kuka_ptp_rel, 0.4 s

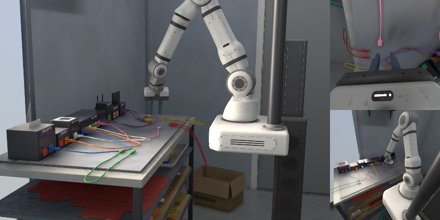R joints 4 20 134 -48 25 109, 459 -98 95, 13 -32 -94, 93 36 0, 29. Torso joints 546. Base. Camera -19 1758 434, 22 -96 -17, -97 -23 0

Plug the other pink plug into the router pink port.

PTP_REL {A1 0.54, A2 2.91, A3 1.51, A4 -6.47, A5 -2.41, A6 9.65}
